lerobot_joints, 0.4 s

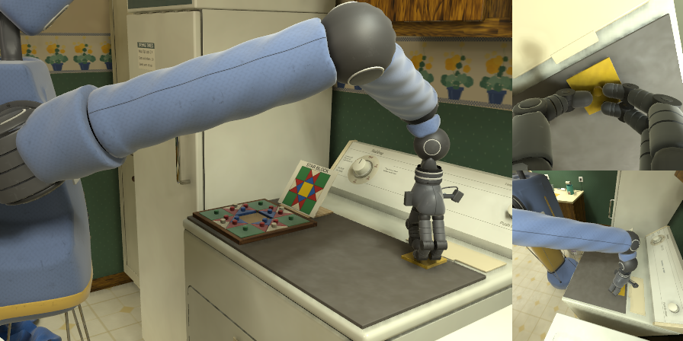R joints 114 25 -127 82 -67 24 -110, 905 -213 24, 0 0 -100, -27 -96 0, 13, tips 0 -19 159, 15 16 160, -15 16 160. Torso joints 647. Base. Camera 153 -1168 523, 33 91 -25, 94 -33 1
{"j1.pos": 113.8, "j2.pos": 25.4, "j3.pos": -126.6, "j4.pos": 81.9, "j5.pos": -67.0, "j6.pos": 24.4, "j7.pos": -109.6, "grip.pos": 8, "thumb_x.pos": 0.0, "thumb_y.pos": -18.9, "thumb_z.pos": 158.6, "index_x.pos": 15.2, "index_y.pos": 16.2, "index_z.pos": 159.9, "middle_x.pos": -15.2, "middle_y.pos": 16.3, "middle_z.pos": 160.0, "t1.pos": 646.5, "forward.pos": 0.0, "left.pos": 0.0, "turn_left.pos": 0.0}

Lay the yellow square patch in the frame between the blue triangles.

{"j1.pos": 113.5, "j2.pos": 25.5, "j3.pos": -126.6, "j4.pos": 82.1, "j5.pos": -66.7, "j6.pos": 23.9, "j7.pos": -109.4, "grip.pos": 3, "thumb_x.pos": 0.0, "thumb_y.pos": -15.9, "thumb_z.pos": 158.6, "index_x.pos": 15.2, "index_y.pos": 15.0, "index_z.pos": 159.8, "middle_x.pos": -15.2, "middle_y.pos": 8.3, "middle_z.pos": 160.0, "t1.pos": 646.5, "forward.pos": 0.0, "left.pos": 0.0, "turn_left.pos": 0.0}
